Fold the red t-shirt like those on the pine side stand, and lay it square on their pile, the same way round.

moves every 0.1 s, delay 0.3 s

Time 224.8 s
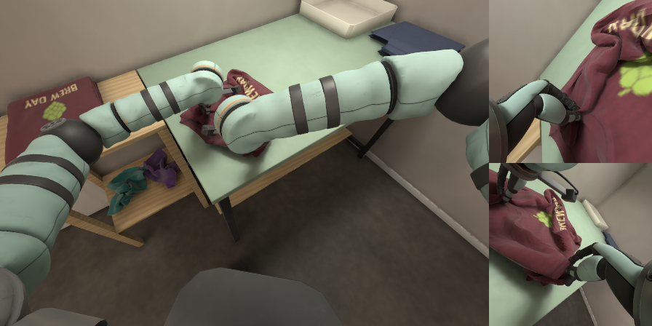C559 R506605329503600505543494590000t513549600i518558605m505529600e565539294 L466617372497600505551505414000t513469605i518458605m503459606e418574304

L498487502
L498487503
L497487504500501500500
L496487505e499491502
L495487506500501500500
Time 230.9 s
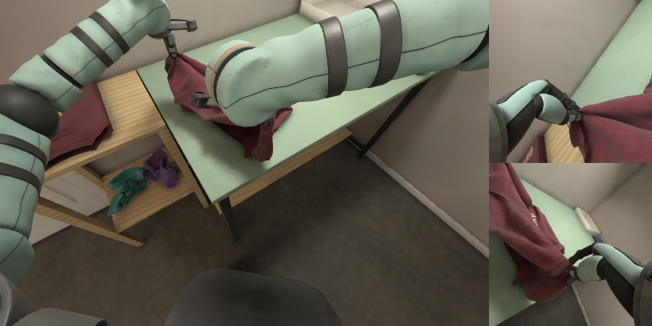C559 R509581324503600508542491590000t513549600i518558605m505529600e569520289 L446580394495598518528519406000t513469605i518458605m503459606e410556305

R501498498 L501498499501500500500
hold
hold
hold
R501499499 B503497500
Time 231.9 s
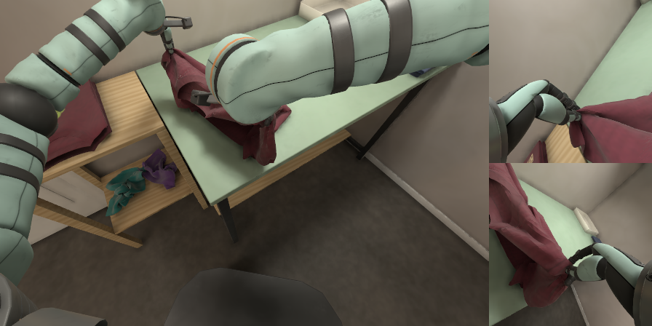C558 R509579324504600508542491590000t513549600i518558605m505529600e570519288 L445579397495598521526521406000t513469605i518458605m503459606e410556305

B540468501
L500498498 B544464501
B548461500
B550459500
B552458500
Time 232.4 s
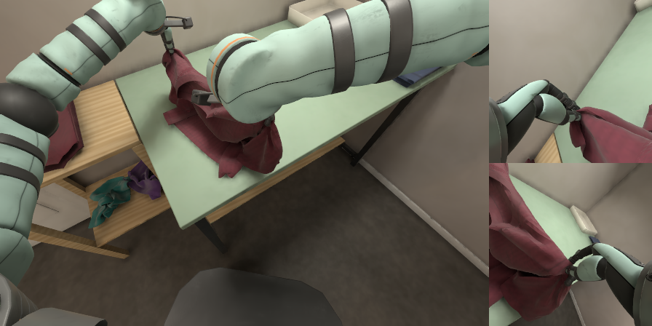C559 R509579323504600508542491590000t513550600i518558605m505529600e568519286 L444579396495598520526521406000t513469605i518458605m503459606e408556303

B553457500
B552457500
B550459501
B549461500
B546463500
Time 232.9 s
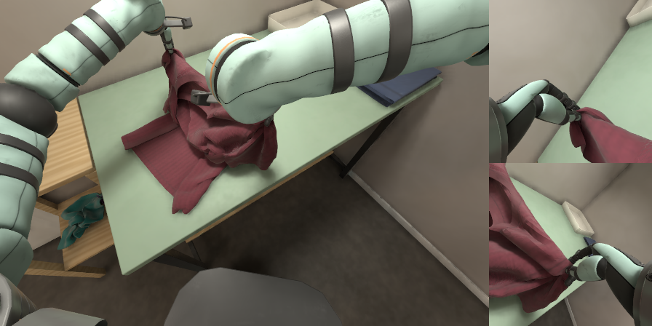C559 R509579323503600508542491590000t513550600i518558605m505529600e566519285 L444579396494598520526521406000t513469605i518458605m503458606e407556302

B542466500
B537469500
B532474500
B527479501
B520484500
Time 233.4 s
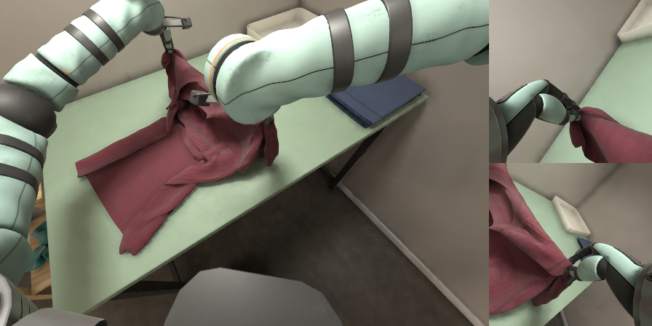C559 R509579323503600508542492590000t513550600i518558605m505529600e566518285 L444579396494598520526521406000t513469605i518458605m503459606e407555302

B513489500
B506495500
hold
hold
hold
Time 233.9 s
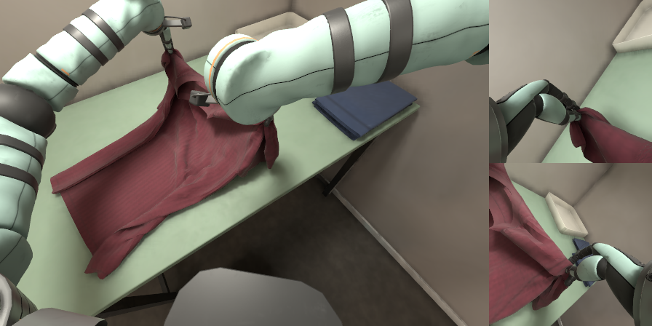C559 R508579322503600508542492590000t513550600i518558605m505529600e568518286 L444579395494598520526521406000t513469605i518458605m503458606e408555303

hold
hold
hold
hold
hold
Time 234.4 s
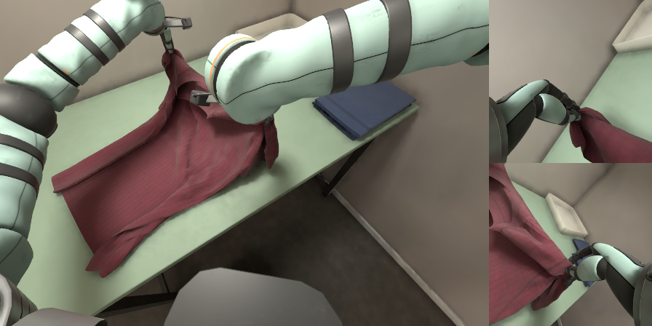C559 R509579323504600508542491590000t513550600i518558605m505529600e569519288 L444579396495598520526521406000t513469605i518458605m503458606e410556305

hold
hold
hold
hold
hold
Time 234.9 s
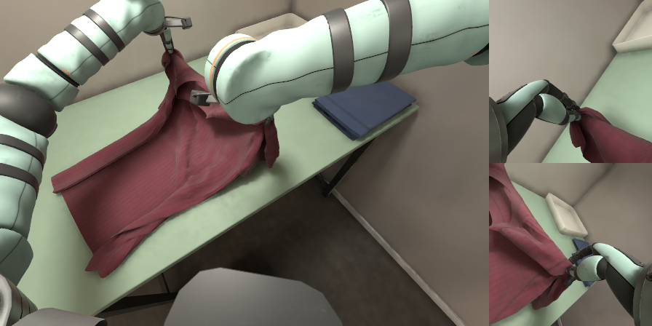C559 R509579323504600508542491590000t513550600i518558605m505529600e569519288 L444579396494598520526521406000t513469605i518458605m503458606e410556305

hold
hold
hold
hold
hold
